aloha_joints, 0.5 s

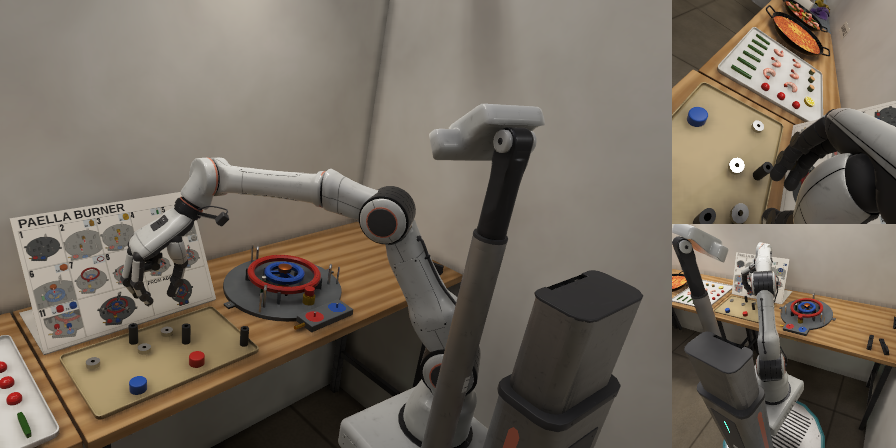R joints -35 26 71 9 75 -81, 540 473 116, 0 -4 -100, 6 100 -4, 33, tips 21 39 176, 34 94 178, 9 94 178, -14 57 94, -30 55 84. Torso joints 301. Base. Camera -480 796 760, 72 -57 -39, -58 -81 12
[-0.616, 0.455, 1.231, 0.152, 1.302, -1.413, 0.24, 0.021, 0.039, 0.176, 0.034, 0.094, 0.178, 0.009, 0.094, 0.178, -0.014, 0.057, 0.094, -0.030, 0.055, 0.084, 0.301, 0.000, 0.000, 0.000]

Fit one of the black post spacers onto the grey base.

[-0.704, 0.479, 1.240, 0.184, 1.107, -1.174, 0.24, 0.022, 0.040, 0.177, 0.034, 0.093, 0.178, 0.009, 0.094, 0.178, -0.014, 0.057, 0.094, -0.029, 0.056, 0.084, 0.301, 0.000, 0.000, 0.000]
